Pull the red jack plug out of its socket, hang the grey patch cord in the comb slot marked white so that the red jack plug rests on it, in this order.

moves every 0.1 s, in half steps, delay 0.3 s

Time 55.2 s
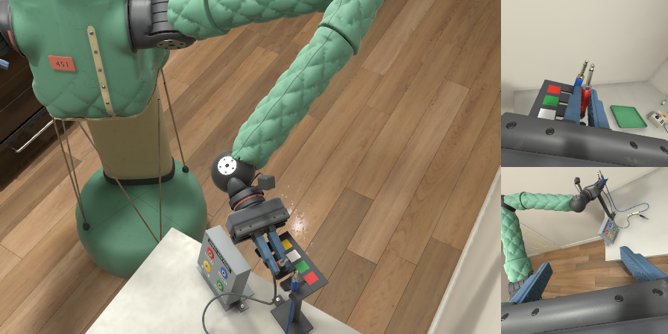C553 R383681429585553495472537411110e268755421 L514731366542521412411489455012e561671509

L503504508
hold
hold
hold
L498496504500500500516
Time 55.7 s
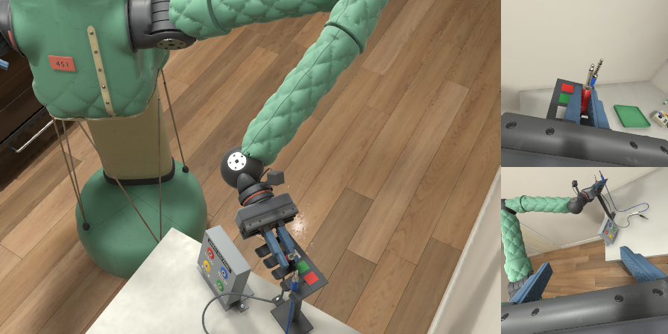C553 R383681428585553495472537411110e268755421 L518733370542521412411489455012e565674513

hold
hold
hold
hold
hold
hold
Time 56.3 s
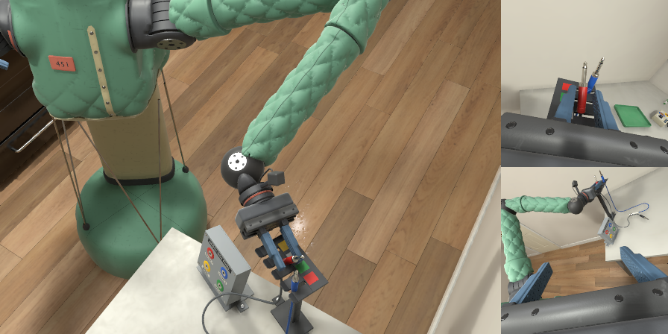C553 R383681428585553495472537411110e268755421 L518733370542521412411489455028e565674513

hold
L491490518498500499506
L480482535498500499532
L470472552500500500500
L460462558500500500540e501492516
L453454555500500500537e495484511
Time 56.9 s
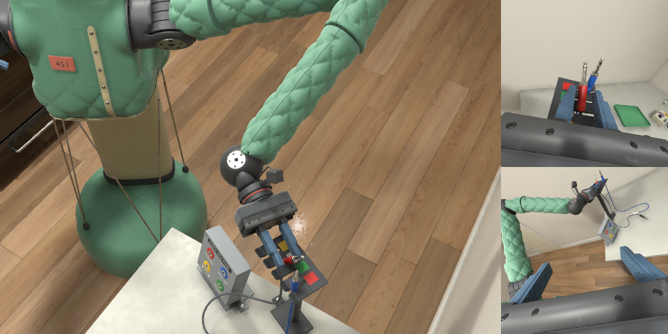C553 R383681428585553495472537411110e268755421 L517733372542520412411489455028e565674514

L449450548500500500539e488472505
L457458532e483468494
L470468521e485474490
L481480511e488484487
hold
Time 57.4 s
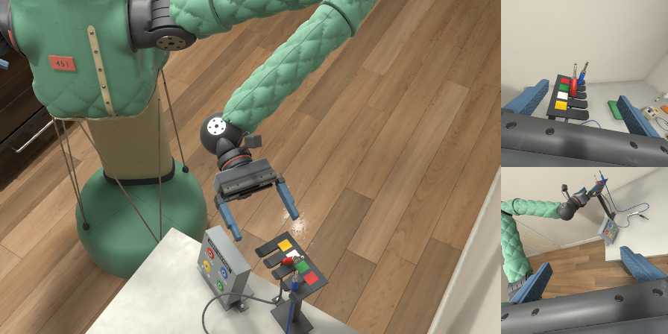C553 R383681429585553495472537411110e267756421 L506723385542520412411489455110e565672521

L498496504
hold
hold
hold
hold
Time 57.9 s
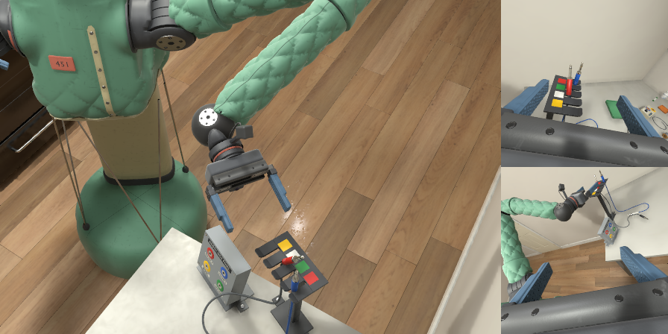C553 R383681428585553495472537411110e268755421 L503720386542521412411489455110e564669521

L499496502
hold
hold
hold
hold
hold
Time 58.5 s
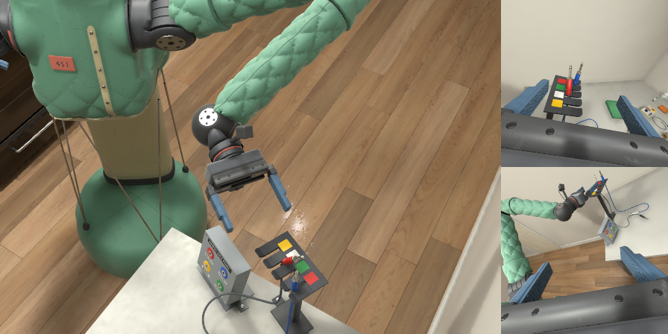C553 R383681428585553495472537411110e268755421 L503720386542521412411489455110e564669521

hold
hold
hold
hold
hold
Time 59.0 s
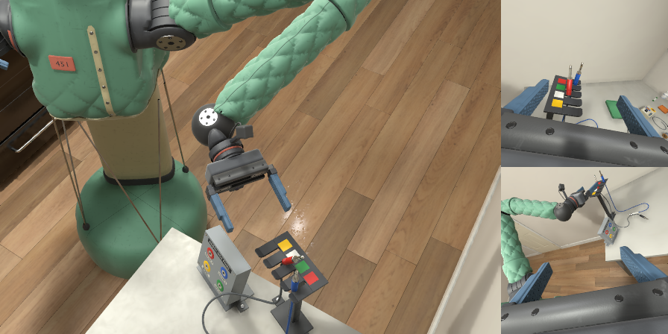C553 R383681428585553495472537411110e268755421 L503720386542521412411489455110e564669521

hold
hold
hold
hold
hold
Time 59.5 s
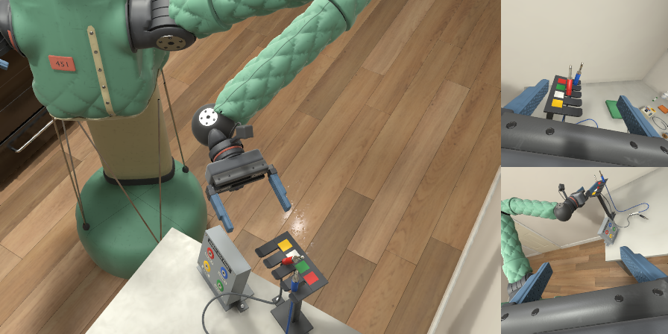C553 R383681428585553495472537411110e268755421 L503720386542521412411489455110e564669521

done
